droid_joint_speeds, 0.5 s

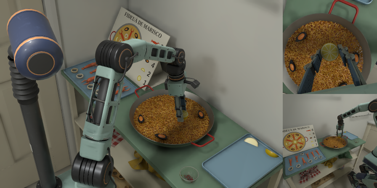R joints -35 27 -20 95 -1 55 71, 535 136 885, 11 -14 -98, -80 -60 0, 50. Torso joints 230. Base. Camera -303 -703 1898, 47 63 -61, 80 -60 0

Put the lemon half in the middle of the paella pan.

[-0.14, 0.26, 0.07, -0.18, 0.03, -0.04, 0.22, 0.66, 0.000, 0.000, 0.000, 0.000]
